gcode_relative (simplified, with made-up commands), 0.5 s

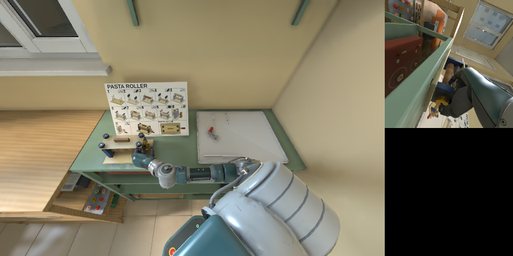R 521 -65 50, 87 -38 -30, 43 90 9, 39, tips 15 10 124, 15 84 125, 6 44 74, -10 40 66, -22 39 59. Base. Head -39 50. Camera 111 -51 619, 50 -40 -77, -63 -78 0

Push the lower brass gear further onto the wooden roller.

G91 G1 X-0.5 Y0.5 Z-0.2 A0.0 B0.0 C0.0 S40.1
M100 (index) 0.0 1.0 1.0
M100 (ring) -0.8 0.9 0.3
